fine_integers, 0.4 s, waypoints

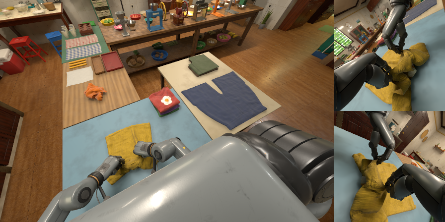R 307 27 89, 11 9 -99, 72 68 14, 0, tips 16 49 119, 25 60 125, 6 52 122, -13 51 121. L 303 151 89, 9 -11 -99, -70 70 -14, 0, tips 17 -48 120, 25 -61 126, 6 -50 122, -13 -50 121. Base. Camera 113 -32 748, 49 -25 -83, -46 -89 0
30699,2655,8886,12149,28242,1987,0,1625,4867,11892,2467,6011,12525,560,5176,12204,-1296,5150,12138,30310,15054,8873,-11816,28543,-2086,0,1689,-4830,11961,2475,-6108,12552,560,-5011,12191,-1285,-5031,12125,0,0,0

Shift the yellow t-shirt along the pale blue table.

31578,2622,4900,12419,28241,1487,0,2036,6729,10887,2269,3826,11606,560,4779,11984,-1304,5144,12140,31200,15031,4904,-12092,28553,-1550,0,2076,-6896,10841,2275,-3804,11552,560,-4680,11978,-1294,-5025,12127,-16,0,2
